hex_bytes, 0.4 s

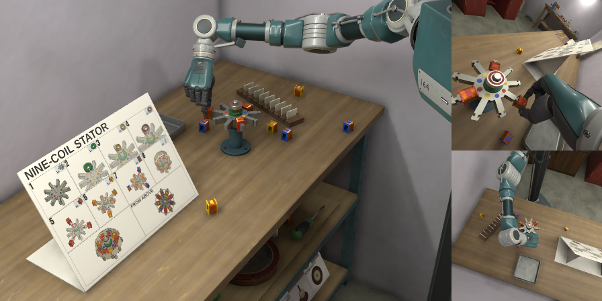R -65 935 1624, 3 100 -1, -23 0 -97, 9, tips 16 30 124, 16 63 125, 7 45 63, -10 43 56, -22 41 51. Base. Camera 1858, -1 55 83, 100 1 0

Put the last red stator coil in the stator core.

881806807800800800FFF800800800800800800800800800800800800800800800800800800
